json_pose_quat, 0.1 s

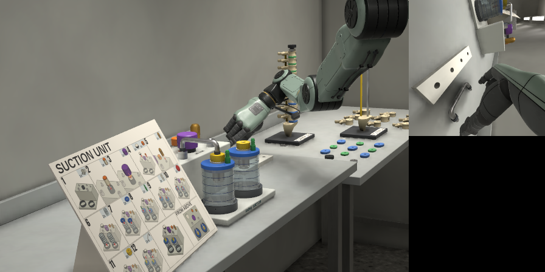R 587 -485 57, 63 -12 -77, 19 98 0, 82, tips 20 -13 147, 20 123 149, 8 53 90, -13 49 80. Base. Camera -106 1564 568, 35 -91 -22, -93 -35 -4
{"arm": {"position": [0.587, -0.485, 0.057], "rotation": [0.340, 0.090, 0.936, -0.032], "gripper": 0.082, "thumb": [0.020, -0.013, 0.147], "index": [0.020, 0.123, 0.149], "middle": [0.008, 0.053, 0.090], "ring": [-0.013, 0.049, 0.080]}, "base": [0.000, 0.000, 0.000]}

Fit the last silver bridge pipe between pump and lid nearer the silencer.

{"arm": {"position": [0.587, -0.485, 0.045], "thumb": [0.020, -0.014, 0.147], "index": [0.020, 0.125, 0.149], "middle": [0.008, 0.053, 0.089]}}
